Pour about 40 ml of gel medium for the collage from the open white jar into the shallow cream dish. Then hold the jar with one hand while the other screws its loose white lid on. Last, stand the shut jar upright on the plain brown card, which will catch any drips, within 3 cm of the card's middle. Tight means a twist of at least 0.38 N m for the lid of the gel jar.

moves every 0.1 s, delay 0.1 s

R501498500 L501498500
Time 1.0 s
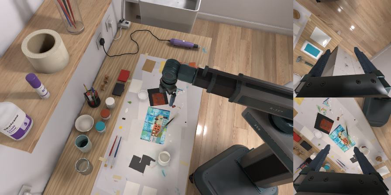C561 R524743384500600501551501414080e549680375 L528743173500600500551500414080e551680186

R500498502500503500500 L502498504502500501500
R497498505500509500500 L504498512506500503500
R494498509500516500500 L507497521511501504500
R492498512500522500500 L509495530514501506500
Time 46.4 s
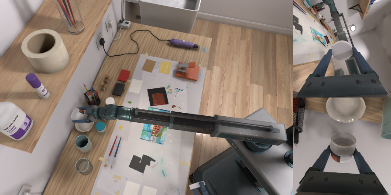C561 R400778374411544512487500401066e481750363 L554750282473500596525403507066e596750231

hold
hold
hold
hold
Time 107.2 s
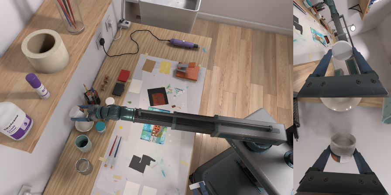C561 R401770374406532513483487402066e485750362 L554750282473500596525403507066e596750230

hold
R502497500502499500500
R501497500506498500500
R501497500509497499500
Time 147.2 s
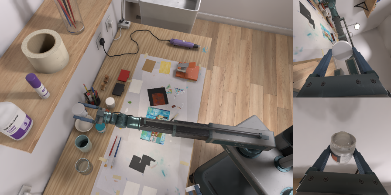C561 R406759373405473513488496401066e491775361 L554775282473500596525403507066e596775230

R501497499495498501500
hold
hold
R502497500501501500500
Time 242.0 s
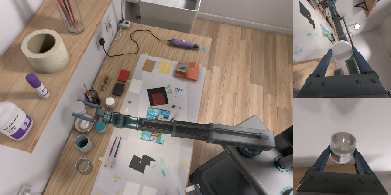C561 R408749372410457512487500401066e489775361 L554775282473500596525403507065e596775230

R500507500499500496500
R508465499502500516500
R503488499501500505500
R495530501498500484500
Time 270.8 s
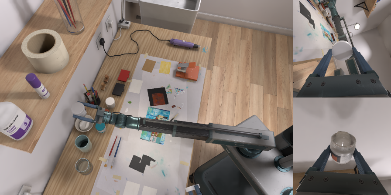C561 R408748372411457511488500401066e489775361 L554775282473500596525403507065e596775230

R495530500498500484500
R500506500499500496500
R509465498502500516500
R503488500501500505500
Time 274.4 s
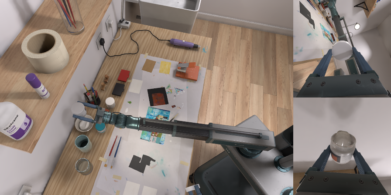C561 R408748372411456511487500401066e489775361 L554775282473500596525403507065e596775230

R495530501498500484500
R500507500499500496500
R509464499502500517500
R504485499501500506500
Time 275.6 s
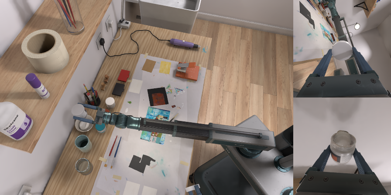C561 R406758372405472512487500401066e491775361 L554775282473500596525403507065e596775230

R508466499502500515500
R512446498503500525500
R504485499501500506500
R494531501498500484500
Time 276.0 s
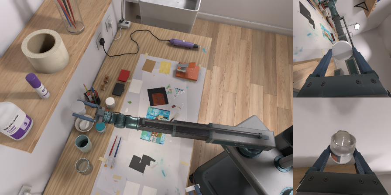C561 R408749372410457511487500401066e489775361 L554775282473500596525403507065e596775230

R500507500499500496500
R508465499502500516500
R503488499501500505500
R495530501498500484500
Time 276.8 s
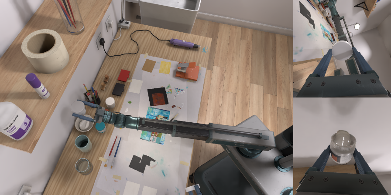C561 R408749372410457511487500401066e489775361 L554775282473500596525403507065e596775230

R500507500499500496500
R509465499502500516500
R503488500501500505500
R495530501498500484500
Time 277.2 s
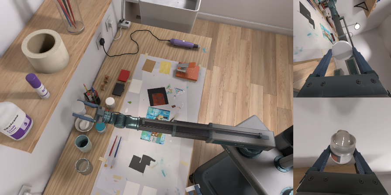C561 R408749372410457511487500401066e489775361 L554775282473500596525403507065e596775230

R500507500499500496500
R508465498502500516500
R503488499501500505500
R495530501498500484500
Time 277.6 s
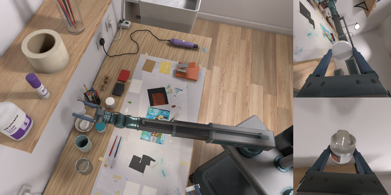C561 R408749372410457511487500401066e489775361 L554775282473500596525403507065e596775230

R500507500499500496500
R508465499502500516500
R503488499501500505500
R495530501498500484500
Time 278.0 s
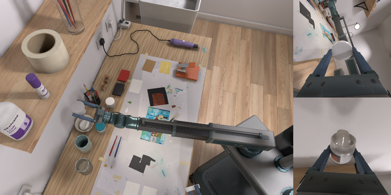C561 R408749372410457511487500401066e489775361 L554775282473500596525403507065e596775230

R500507500499500495500
R509465499502500516500
R503488499501500505500
R495530500498500484500
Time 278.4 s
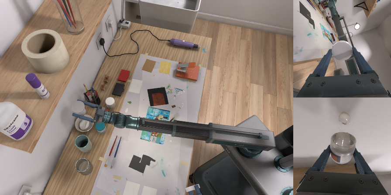C561 R408749372410457511487500401066e489775361 L554775282473500596525403507065e596775230

R500506500500500496500
R509465499502500516500
R503488500501500505500
R495530500498500484500
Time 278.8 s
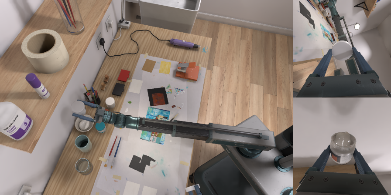C561 R408749372410457511487500401066e489775361 L554775282473500596525403507065e596775230

R500507500499500496500
R508465499502500516500
R503488500501500505500
R495530501498500484500
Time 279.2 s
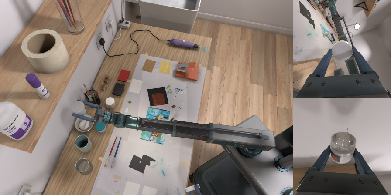C561 R408749372410457511487500401066e489775361 L554775282473500596525403507065e596775230

R500507500499500495500
R508465498502500516500
R503488499501500505500
R495530500498500484500
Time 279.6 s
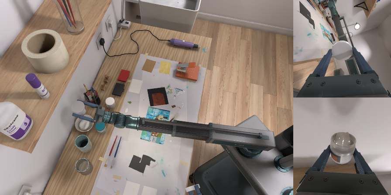C561 R408749372410457511487500401066e489775361 L554775282473500596525403507065e596775230

R500506500499500496500
R508465499502500516500
R503488500501500504500
R495530501498500484500
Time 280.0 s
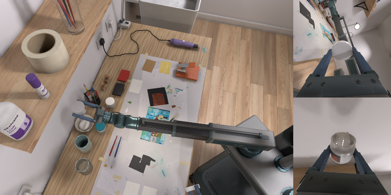C561 R408749372410457511487500401066e489775361 L554775282473500596525403507065e596775230

R500506500499500496500
R509465498502500516500
R503488499501500504500
R495530501498500484500
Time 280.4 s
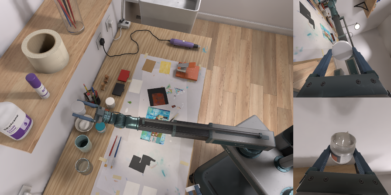C561 R408749372410457511487500401066e489775361 L554775282473500596525403507065e596775230

R500507500499500496500
R509465499502500516500
R503488499501500505500
R495530501498500484500
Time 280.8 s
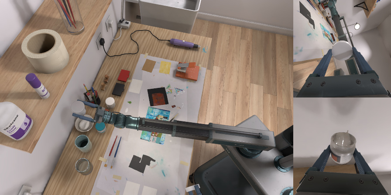C561 R408749372410457511487500401066e489775361 L554775282473500596525403507065e596775230

R500507500499500496500
R508465499502500516500
R503488499501500505500
R495530500498500484500
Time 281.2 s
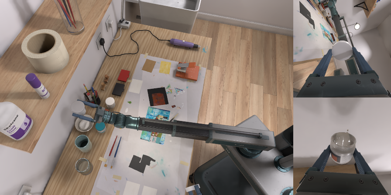C561 R408749372410457511487500401066e489775361 L554775282473500596525403507065e596775230

R500507500500500495500
R509464499502500517500
R504485500501500506500
R495531500498500484500
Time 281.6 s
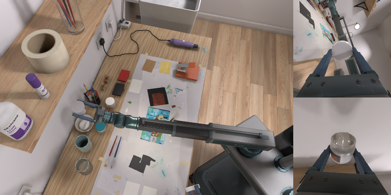C561 R408748372411456511487500401066e489775361 L554775282473500596525403507065e596775230

R494537501498500481500
R498517500499500491500
hold
hold
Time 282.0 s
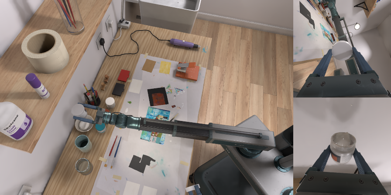C561 R406759372405473512487501401066e491775361 L554775282473500596525403507065e596775230

hold
hold
hold
R507466499502500515500
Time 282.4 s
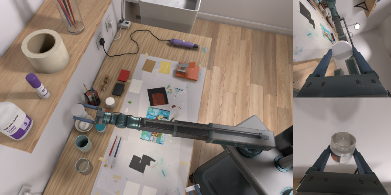C561 R406759372405473512487501401066e491775361 L554775282473500596525403507065e596775230

R512446498503500526500
R504485499500500506500
R494531501498500484500
R500507500500500496500
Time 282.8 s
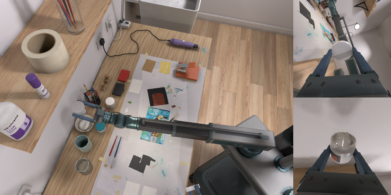C561 R407754372407465512487500401066e491775361 L554775282473500596525403507065e596775230

R509465499502500516500
R503488499500500505500
R494530501498500484500
R500506500500500496500
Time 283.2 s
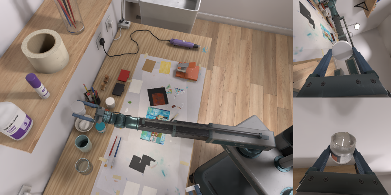C561 R407754372407465512487500401066e490775361 L554775282473500596525403507065e596775230

R509465499502500516500
R503488499501500505500
R495531500498500484500
R500507500499500495500
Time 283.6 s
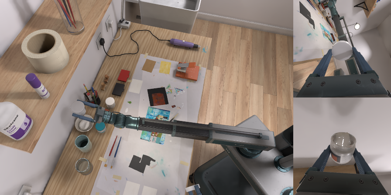C561 R407754372407465512487500401066e491775361 L554775282473500596525403507065e596775230

R509465499502500516500
R503488500501500505500
R495530501498500484500
R500506500499500496500
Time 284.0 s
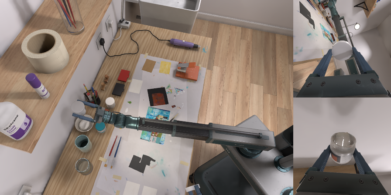C561 R407754372407465512487500401066e491775361 L554775282473500596525403507065e596775230

R508465499502500516500
R503488499501500505500
R495530500498500484500
R500507500499500496500
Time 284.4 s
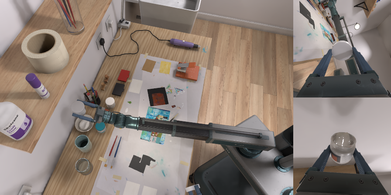C561 R407754372407465512487500401066e491775361 L554775282473500596525403507065e596775230

R508465499502500516500
R503488500501500505500
R495530501498500484500
R500507500500500495500
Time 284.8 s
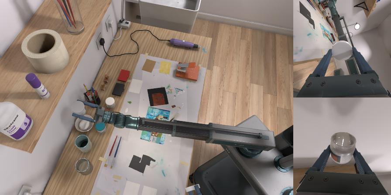C561 R407754372407465512487500401066e491775361 L554775282473500596525403507065e596775230

R509465498502500516500
R503488499500500505500
R495530500498500484500
R500506500500500496500
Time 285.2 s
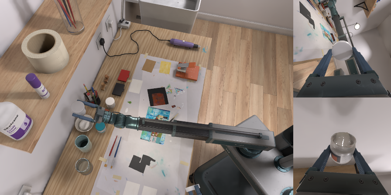C561 R407754372407465512488500401066e491775361 L554775282473500596525403507065e596775230

R509465499502500516500
R503488500500500505500
R495530501498500484500
R500507500500500496500
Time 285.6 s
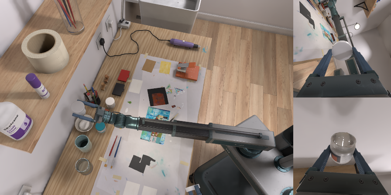C561 R407754372407465512488500401066e491775361 L554775282473500596525403507065e596775230

R508465499502501516500
R503488499500500505500
R495530500498500484500
R500507500500500495500
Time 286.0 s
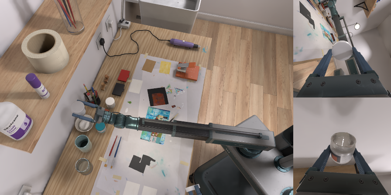C561 R407754372407465512487500401066e491775361 L554775282473500596525403507065e596775230

R508465499502500516500
R503488500501500505500
R495530501498500484500
R500506500499500496500
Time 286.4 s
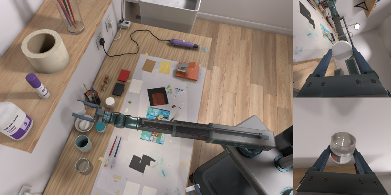C561 R407754372407465512487500401066e491775361 L554775282473500596525403507065e596775230

R509465498502500516500
R503488499501500505500
R495530501498500484500
R500507500499500496500
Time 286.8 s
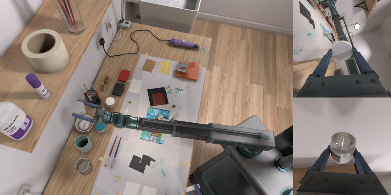C561 R407754372407465512487500401066e490775361 L554775282473500596525403507065e596775230

R509465499502500516500
R503488499501500505500
R495530501498500484500
R500507500499500496500
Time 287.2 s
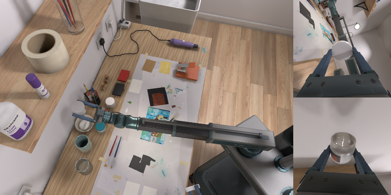C561 R407754372407465512487500401066e491775361 L554775282473500596525403507065e596775230

R508465499502500516500
R503488499501500505500
R495530500498500484500
R500507500500500495500
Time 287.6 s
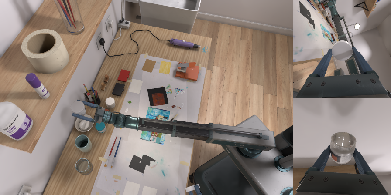C561 R407754372407465512487500401066e491775361 L554775282473500596525403507065e596775230

R508465499502500516500
R503488500501500505500
R495530500498500484500
R500506500499500496500
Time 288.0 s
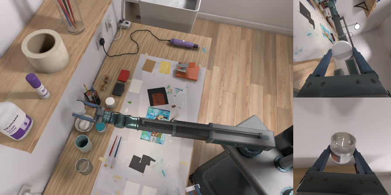C561 R407754372407465512487501401066e491775361 L554775282473500596525403507065e596775230

R509464499502500517500
R504485499501500506500
R495531500498500484500
R494537500497500481500
